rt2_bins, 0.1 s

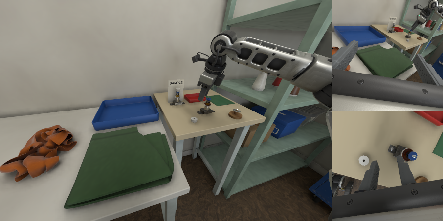R 497 -354 117, 34 -9 -94, 48 -84 25, 36. L 290 257 183, 64 -76 -7, -76 -65 2, 110. Base. Camera 125 -33 299, 81 -32 -49, -36 -93 0

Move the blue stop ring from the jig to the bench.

0 133 119 130 140 106 100 172 128 128 128 128 128 128 0 128 128 128
